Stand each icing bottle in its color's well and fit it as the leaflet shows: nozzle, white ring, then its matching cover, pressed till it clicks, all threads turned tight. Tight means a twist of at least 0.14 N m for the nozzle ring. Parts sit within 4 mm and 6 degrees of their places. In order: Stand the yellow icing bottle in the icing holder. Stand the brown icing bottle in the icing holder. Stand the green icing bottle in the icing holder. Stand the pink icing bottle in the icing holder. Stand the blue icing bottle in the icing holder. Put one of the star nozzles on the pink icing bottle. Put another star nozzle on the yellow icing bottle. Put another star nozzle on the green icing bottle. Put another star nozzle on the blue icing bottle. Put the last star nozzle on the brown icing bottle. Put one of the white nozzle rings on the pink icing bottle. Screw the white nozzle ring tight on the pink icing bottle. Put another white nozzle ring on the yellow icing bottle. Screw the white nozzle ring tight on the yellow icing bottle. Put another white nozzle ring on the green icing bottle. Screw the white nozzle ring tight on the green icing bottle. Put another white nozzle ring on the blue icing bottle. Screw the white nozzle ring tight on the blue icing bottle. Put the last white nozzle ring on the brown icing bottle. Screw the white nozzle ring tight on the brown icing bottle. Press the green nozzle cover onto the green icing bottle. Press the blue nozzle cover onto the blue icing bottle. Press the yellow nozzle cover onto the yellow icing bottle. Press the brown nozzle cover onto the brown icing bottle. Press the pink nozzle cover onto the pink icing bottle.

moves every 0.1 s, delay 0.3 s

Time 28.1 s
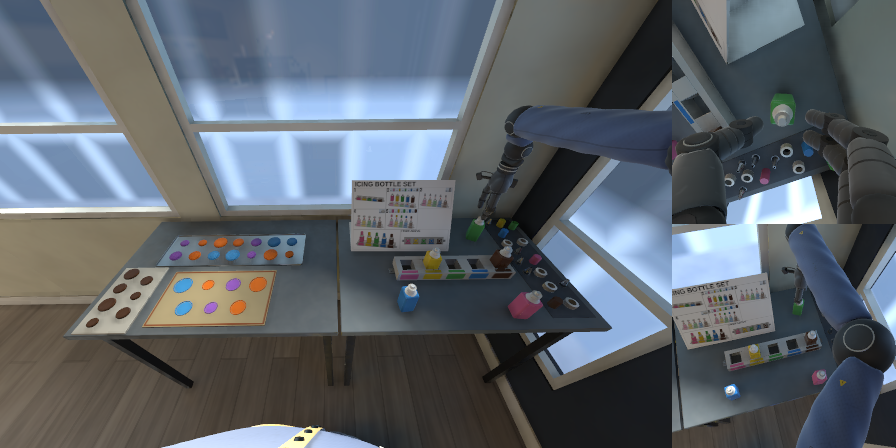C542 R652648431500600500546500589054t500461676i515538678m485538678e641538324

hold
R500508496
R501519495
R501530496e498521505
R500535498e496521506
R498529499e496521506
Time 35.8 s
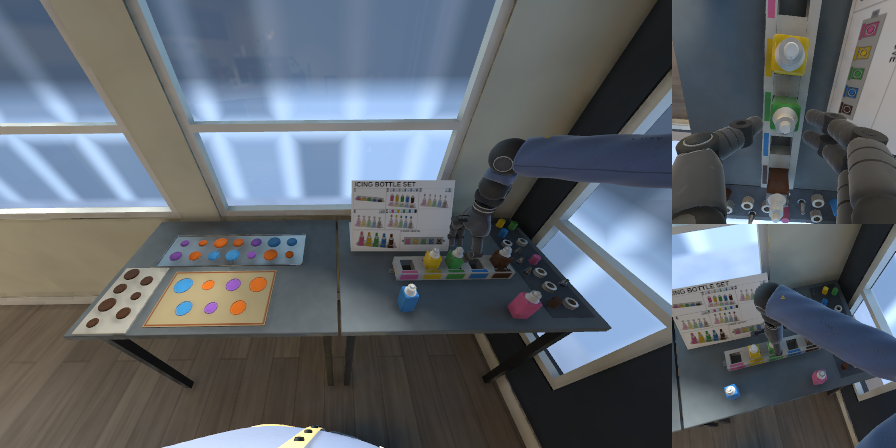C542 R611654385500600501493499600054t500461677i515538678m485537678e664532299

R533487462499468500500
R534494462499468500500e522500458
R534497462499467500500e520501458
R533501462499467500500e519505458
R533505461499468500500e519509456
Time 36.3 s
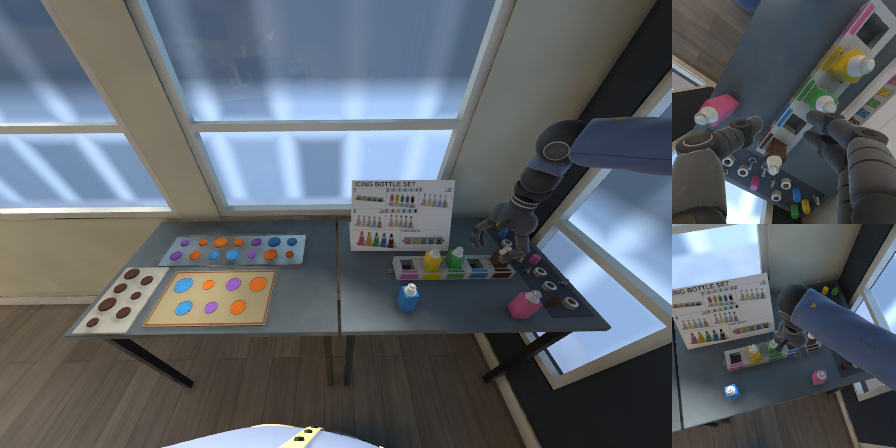C542 R625641369500600501440499580054t500461677i515538678m485538678e673523280

R532507463499469499500e517512459
R529509467500471499500e514513463
R522510474499477500500
R515509481499483500500
R508506490500490499500
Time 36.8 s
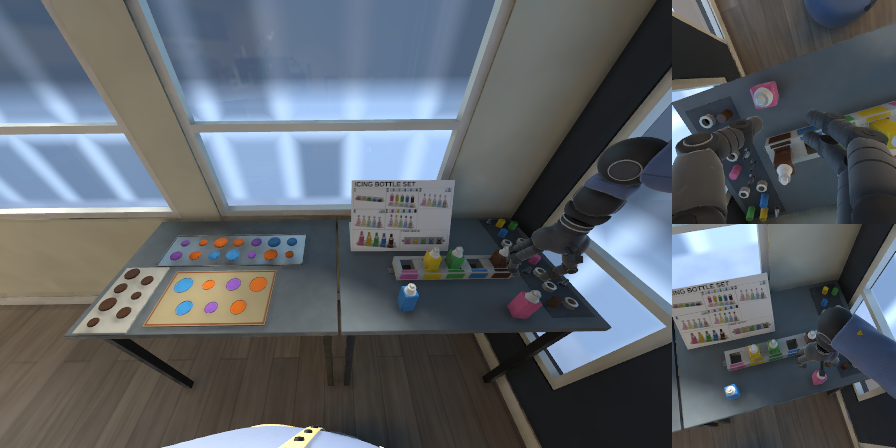C542 R644644348500600501405500531054t500461677i515538678m485538678e684526255

R502503496500496499500
R499500498
hold
hold
R498512499
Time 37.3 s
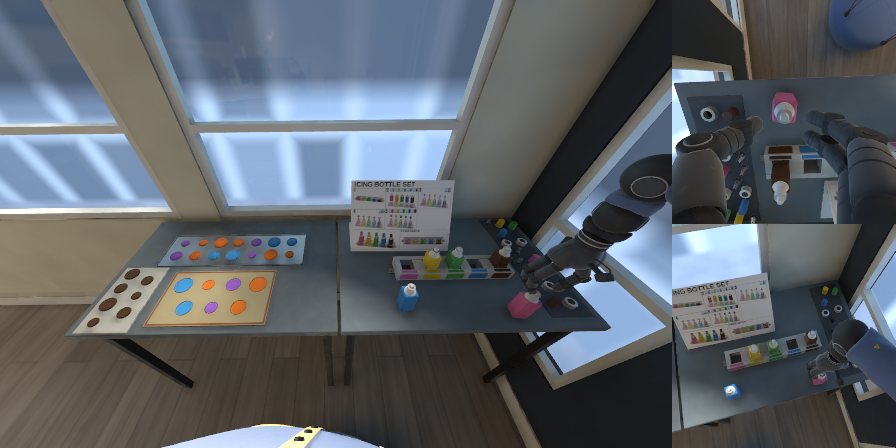C542 R650648341500600500400500509054t500461677i515538678m485538678e687531246

R497526499
R498533500e500511509
R499533500
R499527499e502517504
R498518499e503520501
R498508499e503514498
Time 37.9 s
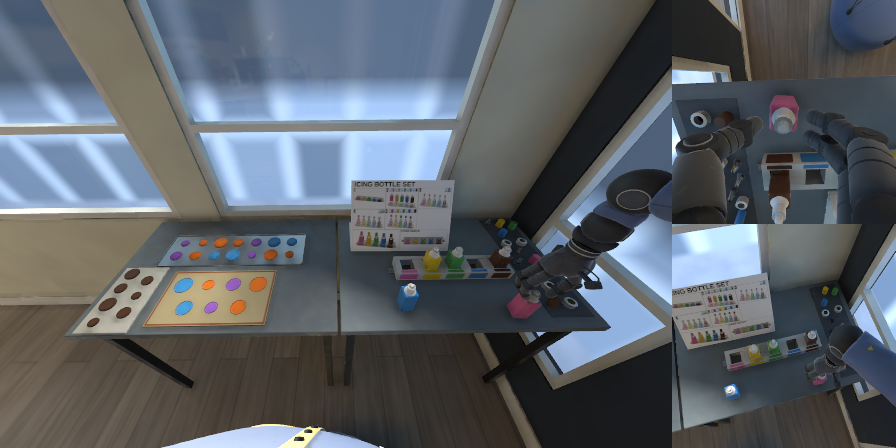C542 R650658341500600500400500509054t500461677i515538678m485538678e687534249

R498501499
hold
hold
Rt500504500i500496500m500495500
Rt500505500i500495500
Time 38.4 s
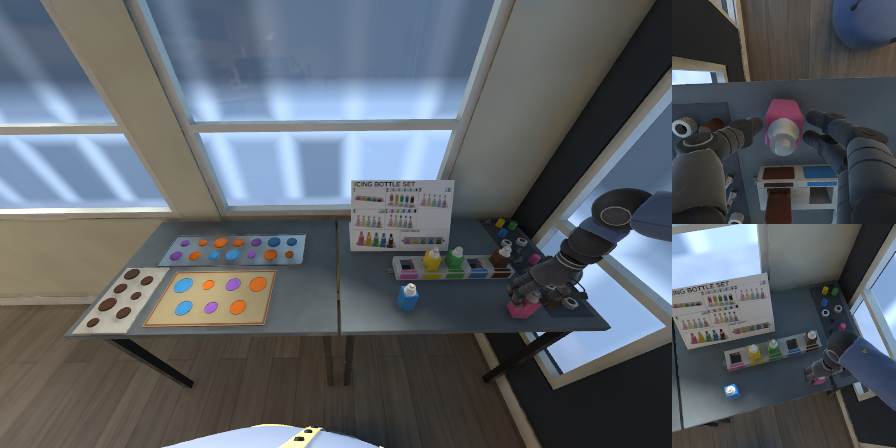C542 R649667341500600500400500509054t500461677i515538678m485538678e687540250

Rt500505500i500495500m500495500
Rt500505500i500495500m500495500
R499498500t500502500i500499500m500499500
Rt500505499i500497499m500496499
Rt500510497i500493498m500493498
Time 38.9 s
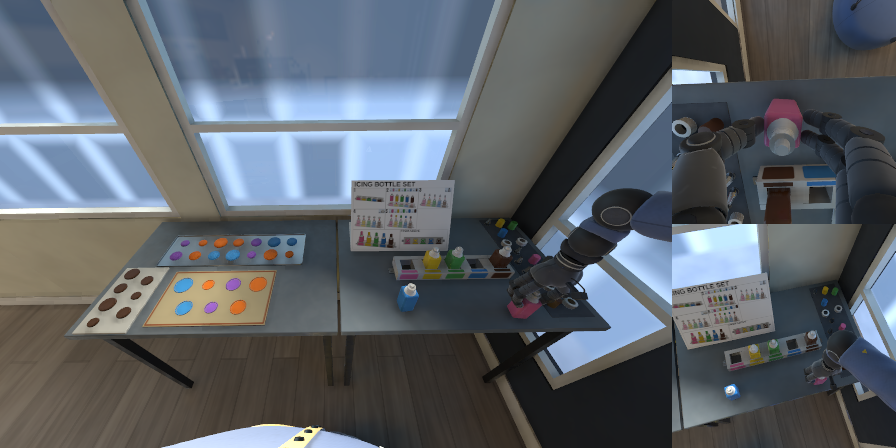C542 R649667341500600500400500509046t500465677i515534678m485533678e688540250

R499498499t500512496i500492497m500491497
R498497499500499500500t500513497i500490498m500489498
R494493498500497500500t500512497m500489498
R489489496500494500500
R479487494500489500500
R469485493500485500500m500490497
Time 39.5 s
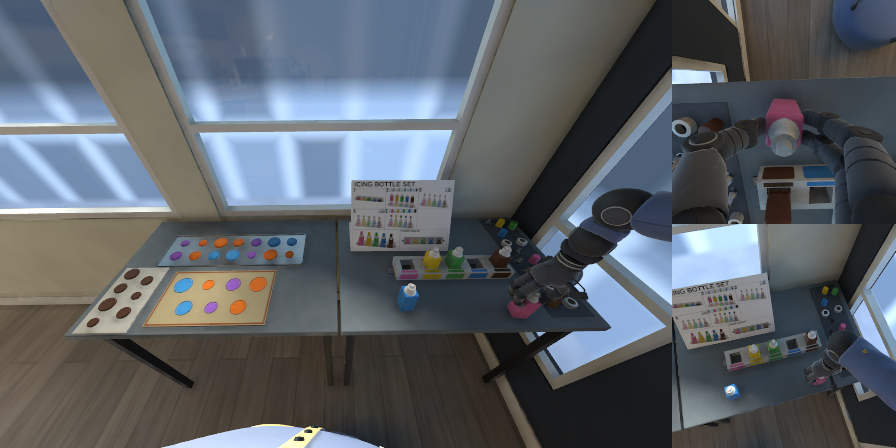C542 R649667341500600500400500509040t500468676i515531677m485531678e688540250

R459485494500481500500e495491513
R452486496500479500500e492488521
R448487499500478500500e489488528
R448488503499477500500e487489534
R449489507499477500500e485489537
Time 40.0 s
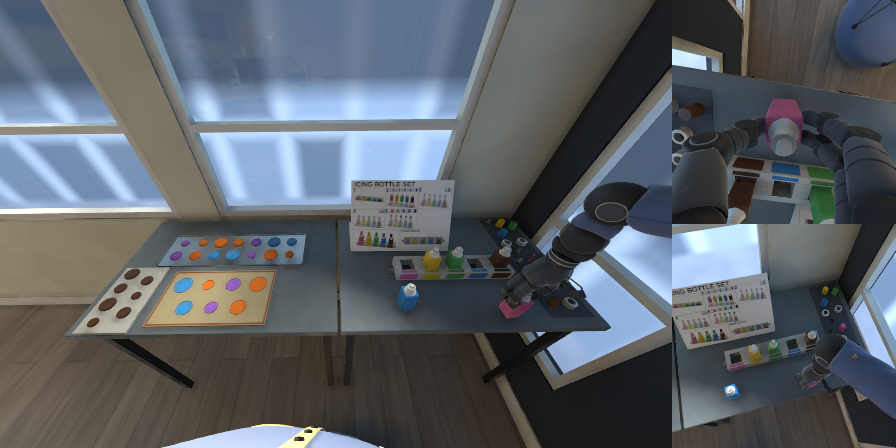C542 R636661339500600500401500485040t500468676i515531678m485530678e686537253

R450489511500477501500e481489539
R451490515500477501500e478487541
R452491520500478501500e476490543
R454492524500478501500e473490543
R457493527500477501500
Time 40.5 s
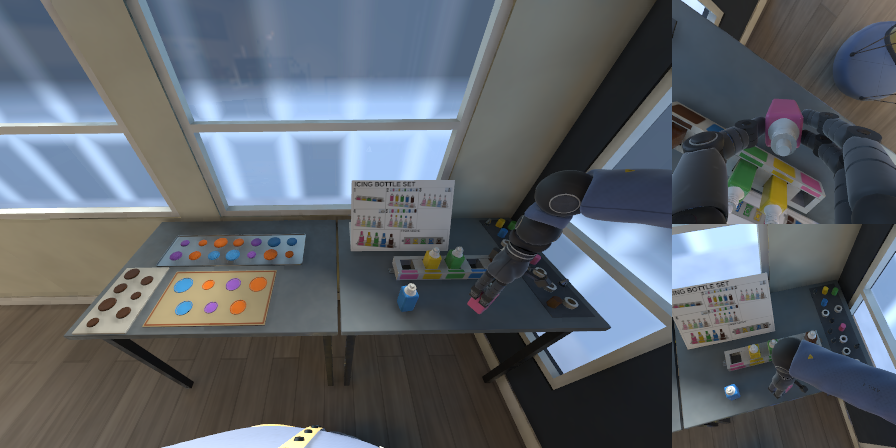C542 R606655342501600500419501441040t500468676i515531678m485530678e675527278

R459492531500477501500
R462493535500477500500
R465494538500477500500e467493538
R468495540501478501500e467494534
R472497540501479501500e470497530
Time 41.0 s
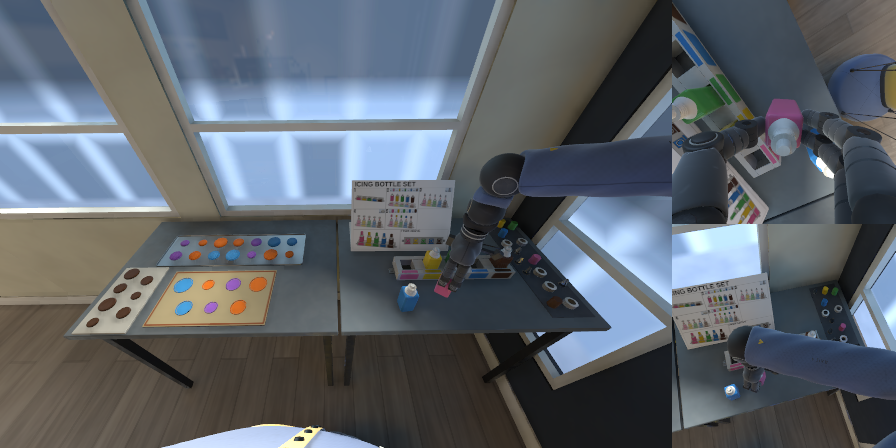C542 R585652356500600500448500414040t500468676i515531678m485530678e662522297

R477498539501480500500e472500527
R484499532501484500500e477501521
R489500523501488500500e485502514
R494500513501493500500e494503507
R497500505501497500500e497504504
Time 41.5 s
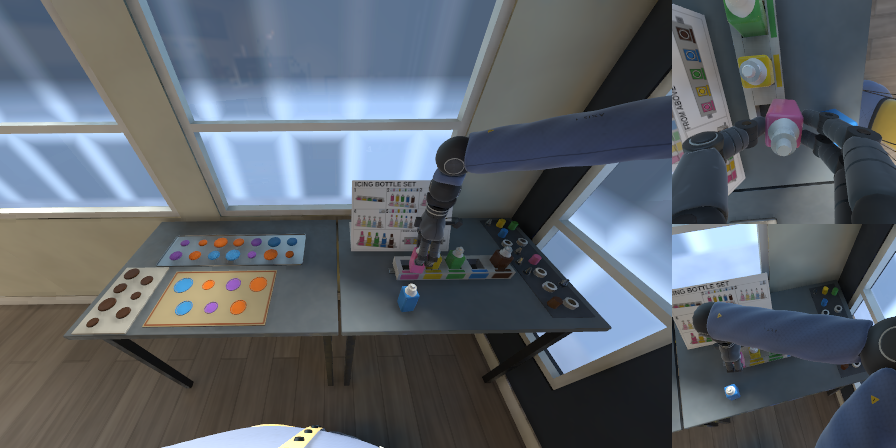C542 R568651380500600500491500400040t500468676i515531678m485530678e641519318

R499499501e500502501
Re501502500
hold
hold
R498503499
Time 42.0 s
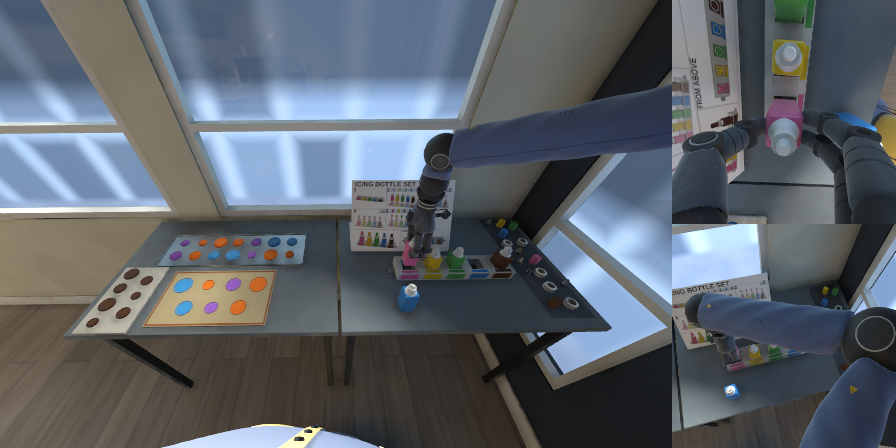C542 R566652385500600500501500400040t500468676i515531678m485530678e639519321

R498509499
R499512500
R499514500
R499517499500500500500
R499519499e499513505
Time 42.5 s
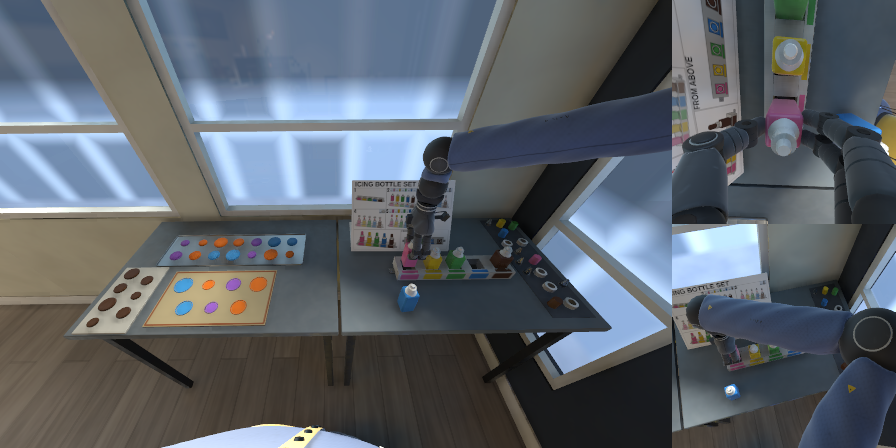C542 R566656385500600500500500400040t500468676i515531678m485530678e639522322

R499516499e498512505
R499510499e501509502
R499504499e501505501
hold
hold
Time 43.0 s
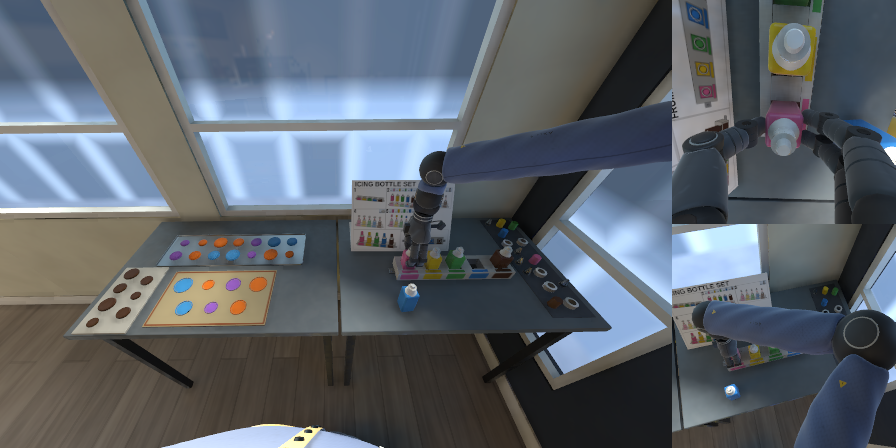C542 R566665385500600500500500400040t500468676i515531678m485531678e638527324

hold
Rt500506499i500495499m500495499
Rt500499500i500499500m500499500
Rt500498500i500501500m500501500
Rt500497500i500503500m500503500
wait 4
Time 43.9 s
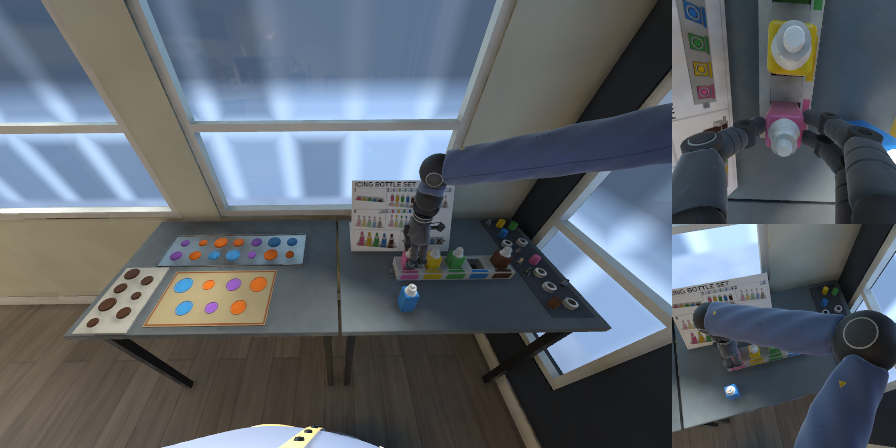C542 R566666385500600500500500400046t500465676i515533678m485533678e638528324

hold
R499487499t500496500i500504500m500504500
R499474499
R498462497500499500500
R497456492e503475488
R493461477499498500500e506476485
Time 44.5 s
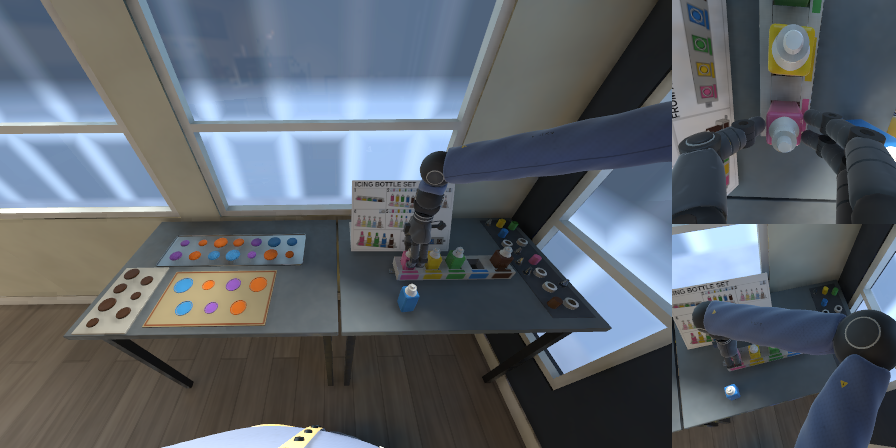C542 R566661385500600500500500400052t500462676i515537678m485537678e639524323

R489472461499496500500e510483484
R487483451500495500500e512489484
R487490448500496500500e511492486
R487498449499496500500
R488504454499496500500
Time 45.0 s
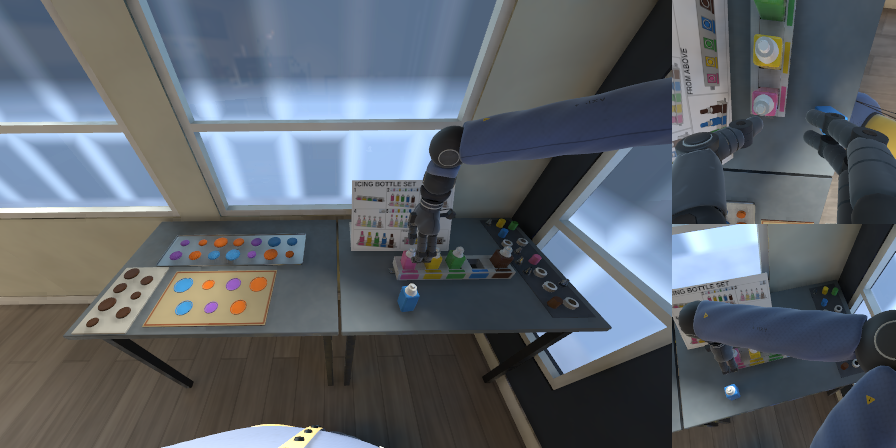C542 R562643370500600501506501400055t500461676i515538678m485538678e643512314

R490510465499497500500
R493512477499498500500
R496510488
R498506495499499500500
hold
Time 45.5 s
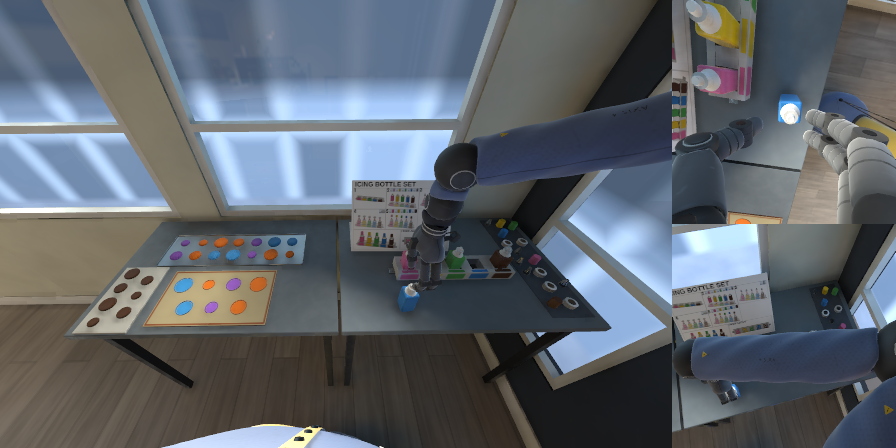C542 R557646350500600501512501401055t500461676i515538678m485538678e646513312

hold
hold
R498512499e500508504
R498526499e499518509
R498534499e501525510
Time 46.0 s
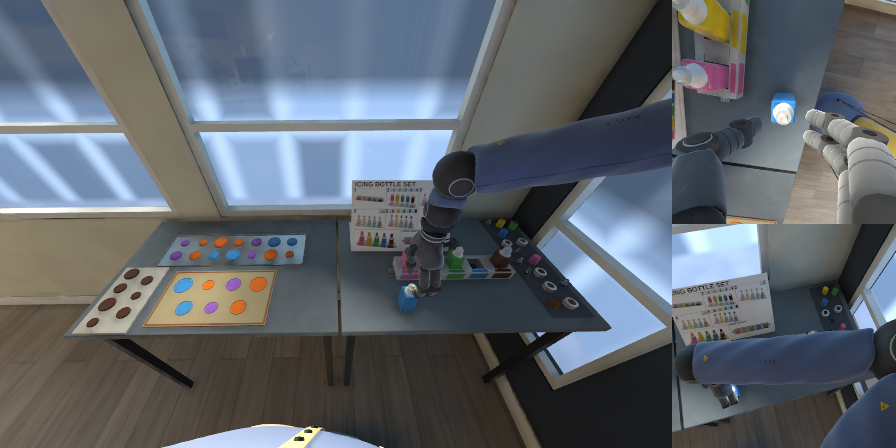C542 R557648348500600500513500401055t500461676i515538678m485538678e646515313

R499534498e501526509
R499527499e501521507
R499518499
R499509498
hold
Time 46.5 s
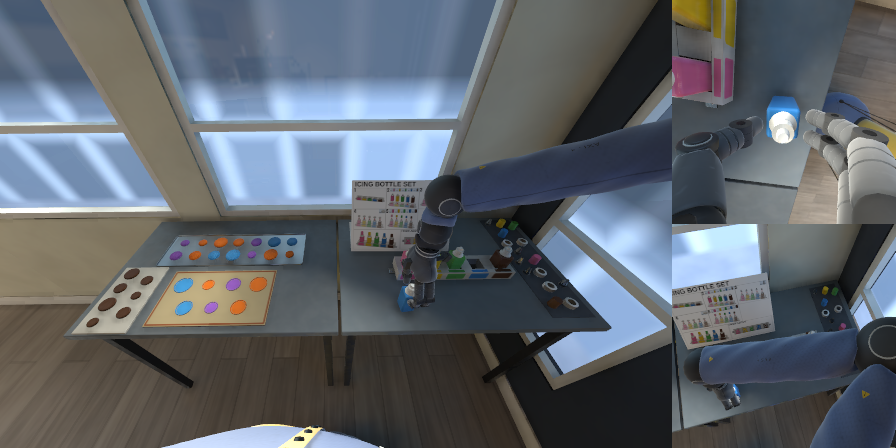C542 R557664347500600500513500401055t500461676i515538678m485538678e645524318

hold
hold
Rt500504500i500496500m500496500
Ri500495500m500495500
R499498500t500504500i500495500m500495500
Rt500504500i500495500m500495500
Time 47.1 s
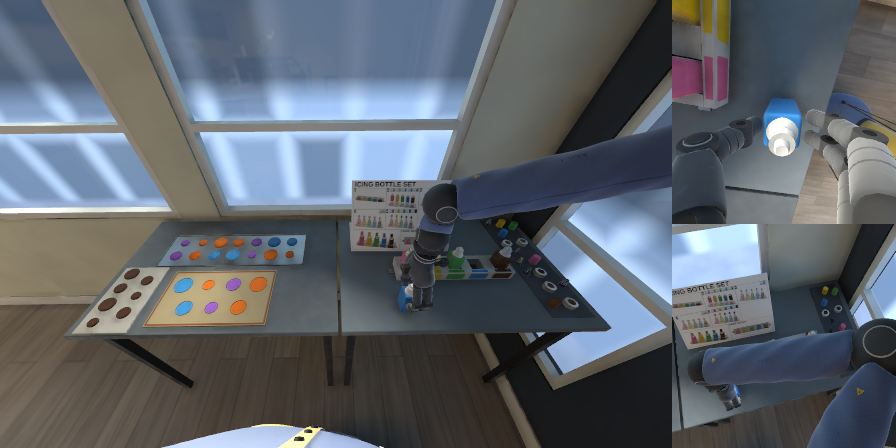C542 R557668347500600500513500401055t500461676i515538678m485538678e645528319

Rt500504500i500496500m500496500
Rt500502500i500499500m500498500
Rt500506499i500496499m500496499
Rt500511497i500492498m500492498
Rt500512497
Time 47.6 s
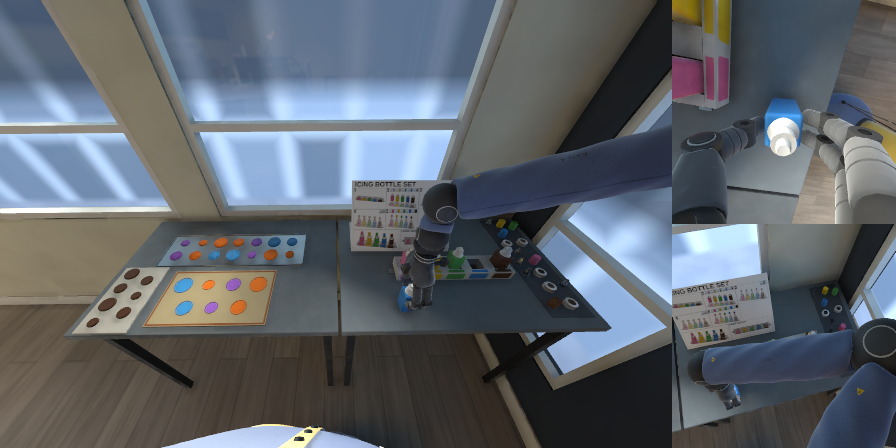C542 R557668348500600500513500401042t500466677i515531678m485531678e645528319

R504496497t500513496i500490497m500490497
R511492495500501500500
R521489492i500490498m500490498
R530487491500501500500t500512497m500490498e527493470
R540486492500502500500e532493462
R547485494e535495456
R550485498500502499500e534497455
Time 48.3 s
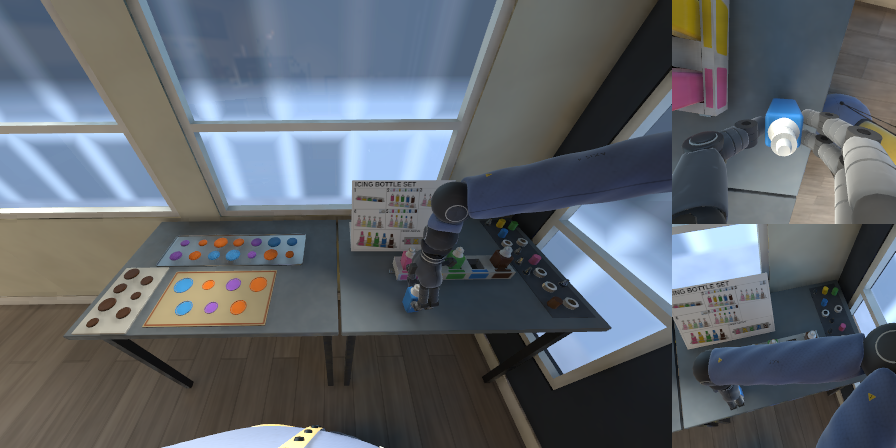C542 R564665345500600500512500401040t500468676i515531678m485531678e653525310

R550485503500502499500e529497457
R549486508499502499500e524498462
R547487514500502499500e519499468
R546487520500502499500e514499475
R544488524500502499500e509499482
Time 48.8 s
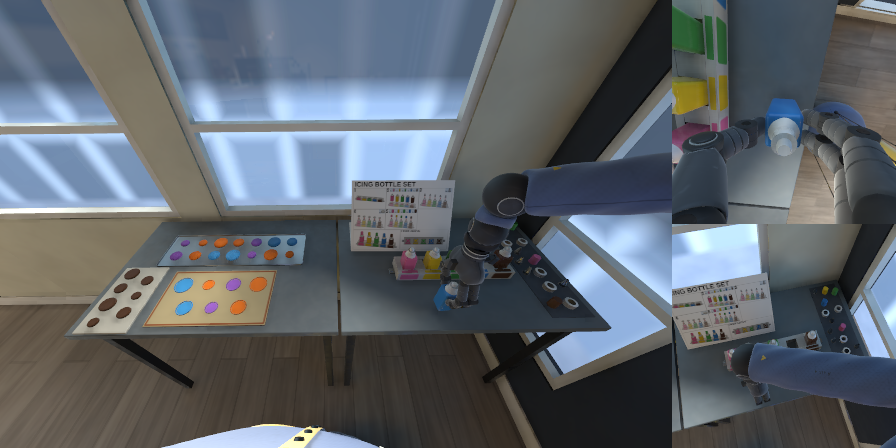C542 R588658344499600500509500400040t500468676i515530678m485530678e667523291

R540489529500502499500e504501492
R537490534500502499500e500499500
R533491539500502499500e495498509
R529493542501502499500e492500515
R524496543501502499500e493510518
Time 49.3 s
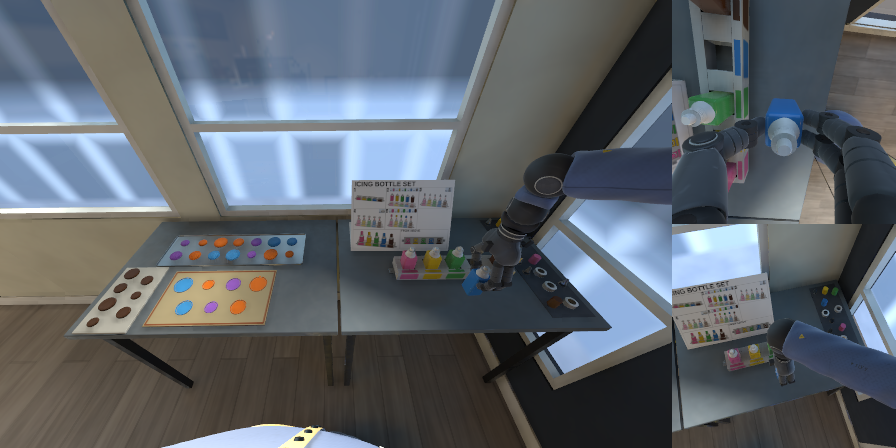C542 R613652356499600500505500400040t500468676i515530678m485530678e673522279

R519498541501502499500e494518520
R512502533e493516520
R506504523501501499500e492508517
R502503512
R499502504
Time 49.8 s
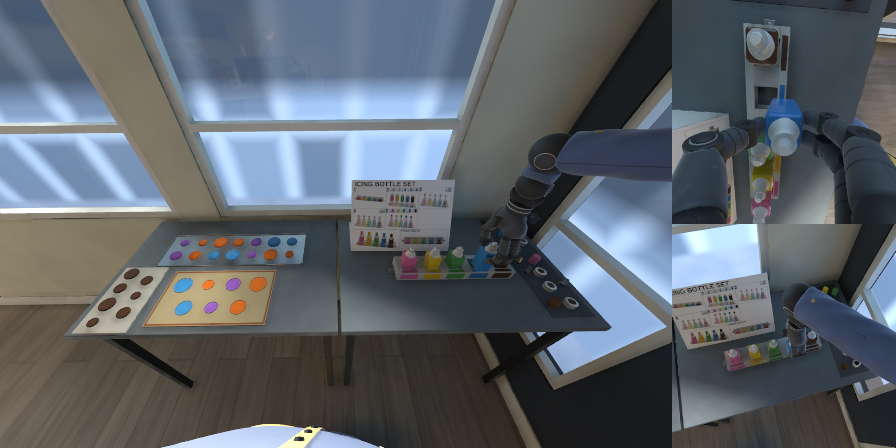C542 R629650378499600499501499400040t500468676i515530678m485530678e670525286

hold
hold
R499498500
hold
hold
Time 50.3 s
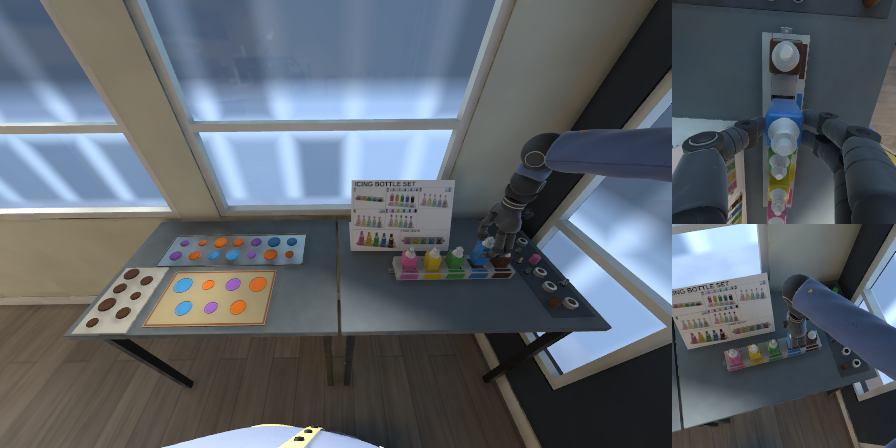C542 R632653385500600500500500400040t500468676i515530678m485530678e668527291

R499501501500501500500
R499505502500502500500
R499510502
R499513500
R499517499
